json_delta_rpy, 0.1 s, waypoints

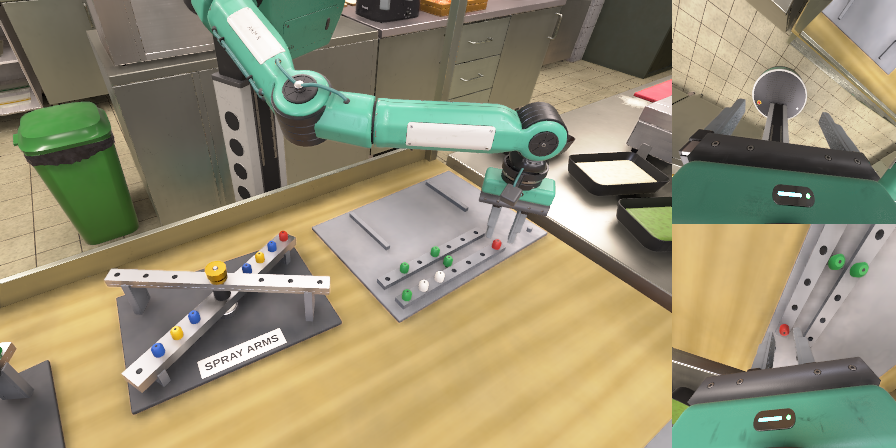R 771 -259 55, 1 0 -100, -98 -21 -1, 28. L 370 27 353, 1 0 -100, 0 -100 0, 110. Base. Camera 823 -899 549, -42 64 -65, 83 56 1

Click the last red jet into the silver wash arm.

{"right": {"position": {"x": 0.0, "y": 0.0, "z": -22.0}, "rotation": {"roll": -0.4, "pitch": 0.1, "yaw": 0.1}}, "left": {"position": {"x": 0.3, "y": -0.5, "z": -0.1}, "rotation": {"roll": 0.3, "pitch": 0.4, "yaw": 0.0}}, "base": {"forward": 0.5, "left": -0.2, "turn_left": 0.0}}
